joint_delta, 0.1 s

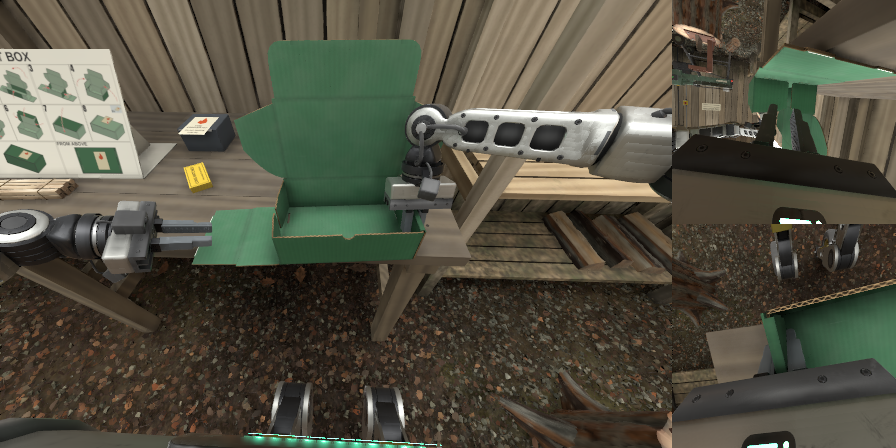R joints 91 32 -100 91 -73 92 -126, 405 -134 849, -34 -3 -94, -8 100 0, 9. L joints -38 73 22 116 139 -48 91, 364 254 890, 36 -86 -36, 93 34 11, 20. Torso joints 336. Base. Head 3 48. Camera 118 3 1207, 66 3 -75, 4 -100 0

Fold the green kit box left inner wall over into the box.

R496496498490505505495491 L394399640532371459546480 B500500500
